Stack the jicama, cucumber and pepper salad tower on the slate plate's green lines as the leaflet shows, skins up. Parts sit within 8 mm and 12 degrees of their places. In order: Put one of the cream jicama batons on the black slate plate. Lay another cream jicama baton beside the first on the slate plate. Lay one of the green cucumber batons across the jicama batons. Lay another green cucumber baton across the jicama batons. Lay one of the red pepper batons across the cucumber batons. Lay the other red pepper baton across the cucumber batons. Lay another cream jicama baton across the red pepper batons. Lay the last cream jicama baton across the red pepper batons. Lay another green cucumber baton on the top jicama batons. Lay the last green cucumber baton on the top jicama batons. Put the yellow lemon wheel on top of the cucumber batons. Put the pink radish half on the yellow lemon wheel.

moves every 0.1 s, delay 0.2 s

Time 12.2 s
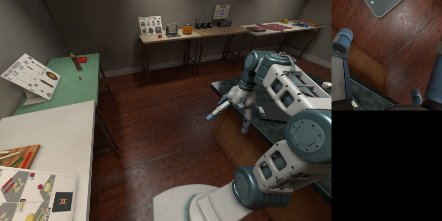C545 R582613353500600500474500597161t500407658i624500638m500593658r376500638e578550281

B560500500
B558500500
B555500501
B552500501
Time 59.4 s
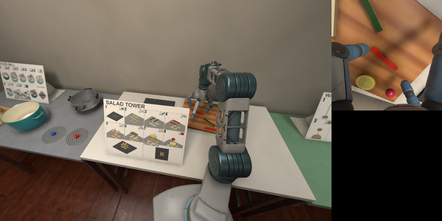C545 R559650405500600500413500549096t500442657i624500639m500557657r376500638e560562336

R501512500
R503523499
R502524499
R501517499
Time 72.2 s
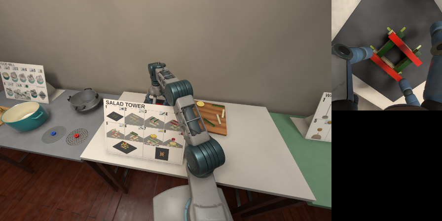C545 R489655422500600499402501520080t500451658i607500650m500551657r393500650e517582356

Rt500493500i505500497m500505500r495500497
Ri511500493r489500493
Ri513500491m500502500r487500491
Ri510500492r490500492
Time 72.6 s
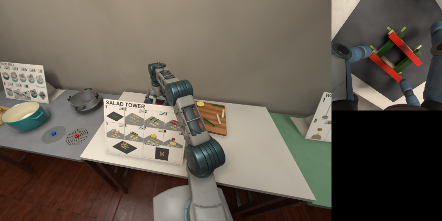C545 R489655422500600499402500519090t500446658i610500649m500555657r390500649e517582356

Ri507500495r493500495
hold
Ri502500498r498500498
Ri501500499r499500499
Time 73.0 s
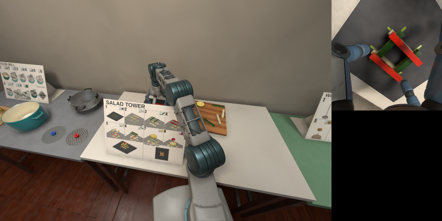C545 R489655422500600499402500520093t500444658i622500640m500556657r378500640e517582356

hold
R502492499t500499500m500502500
R505477498500501500500
R516471495501505500500t500499500m500501500
R533478489500511500500e527477485
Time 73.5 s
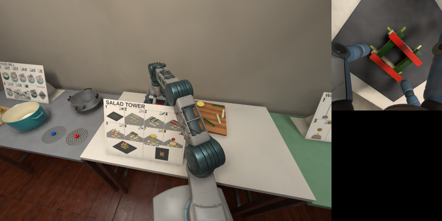C545 R489652421500600499402501520094t500444658i624500638m500557657r376500638e517580355

R546489485500515500500e537476483
R551496484500518500500e537477482
R548499484499519500500e533479482
R545501484499518500500e529482484
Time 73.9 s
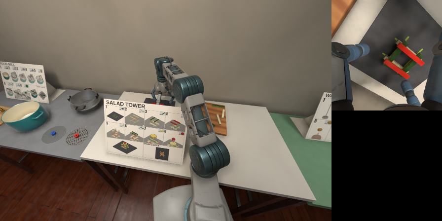C545 R503645417500600501407500536095t500443658i624500638m500557657r376500638e530570348

R545501485499518500500e527485484
R544500485499519500500
R542500486500519500500
R541501487500518500500
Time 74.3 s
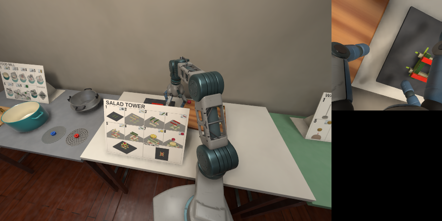C545 R523645410500600500420500560095t500443658i624500638m500557657r376500638e542564341

R540501487499518500500
R540500487499518500500
R541500487500519500500
R541500486500519500500
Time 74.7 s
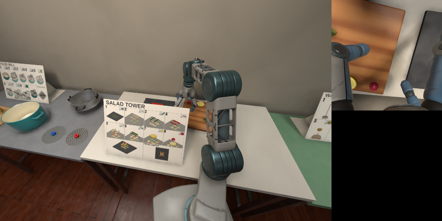C545 R540645404500600500439500580095t500443658i624500638m500557657r376500638e551560335

R541500486500518500500
R542501486499518500500
R544501485499518500500
R546501485500518500500
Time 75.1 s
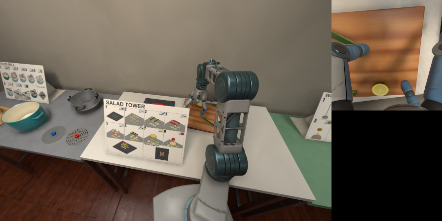C545 R558646398500600500463499593095t500443658i624500638m500557657r376500638e559557329

R547501484500518499500
R549501484500518499500
R546505485500516500500
R539511487500512500500
